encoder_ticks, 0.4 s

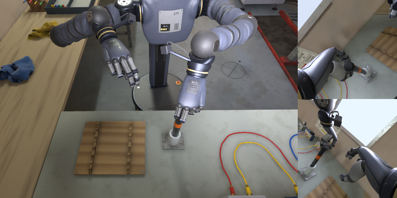R joints 82 66 -50 119 66 -64 35, 558 -236 1113, 47 17 -87, 82 28 50, 64, tips 15 7 124, 24 86 125, 6 86 126, -10 40 66, -21 39 59. L joints 101 2 -77 57 73 -75 32, 661 -81 1042, 0 0 -100, -91 42 0, 30, tips 15 -23 124, 23 -68 125, 6 -68 125, -10 -43 55, -22 -42 51. Torso joints 577. Base. Camera 927 -221 1530, -56 7 -83, 14 99 -1
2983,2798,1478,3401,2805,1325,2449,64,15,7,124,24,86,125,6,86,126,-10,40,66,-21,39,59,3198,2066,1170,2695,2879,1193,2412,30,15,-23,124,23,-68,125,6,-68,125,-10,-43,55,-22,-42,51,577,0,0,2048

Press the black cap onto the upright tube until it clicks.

2983,2798,1478,3401,2804,1326,2449,64,15,7,124,24,86,125,6,86,125,-10,40,65,-21,39,59,3199,2064,1171,2691,2880,1192,2410,20,15,-22,124,23,-69,125,7,-68,125,-10,-43,55,-21,-42,51,577,0,0,2048
